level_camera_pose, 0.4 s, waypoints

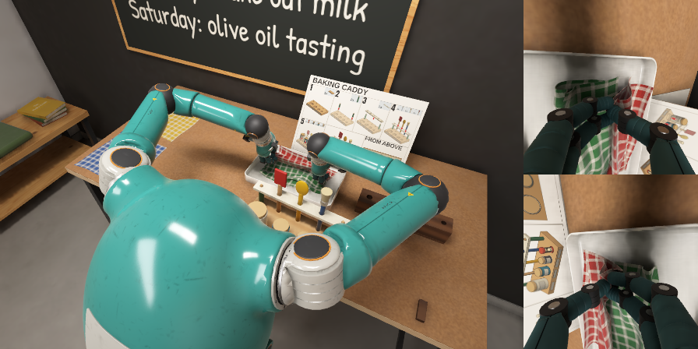R 214 766 757, 22 89 40, -41 46 -79, 0, tips 0 -9 143, 12 4 141, -12 0 146. L 38 768 848, 23 89 40, 41 -46 79, 0, tips 0 4 142, 12 -4 144, -12 -1 146. Base. Camera 828, 0 71 70, 100 0 0
R553692439522589540459546421000t500500500i500500500m500500500 L510692462523589540541454579000t500500500i500500500m500500500 B500500500

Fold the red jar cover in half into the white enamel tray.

R552693437523588541460547422000t500521488i500494498m500478487 L508694460523588541541452578000t500481488i500514493m500522488
